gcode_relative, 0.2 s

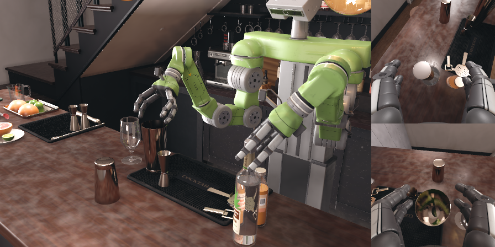R 590 -230 226, 75 15 -64, 19 -98 0, 90, tips 18 -54 147, 18 53 147, -18 53 147, -18 -53 147. L 673 218 252, 32 -54 -78, -91 -40 -10, 126, tips 18 74 147, 18 -74 147, -18 -74 147, -18 74 147. Camera 1421 677 639, -70 -63 -34, -67 74 0

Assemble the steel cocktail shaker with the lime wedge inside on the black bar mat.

T1 G91 G1 X0.0 Y0.0 Z0.0 A0.0 B0.0 C0.0 S91.6
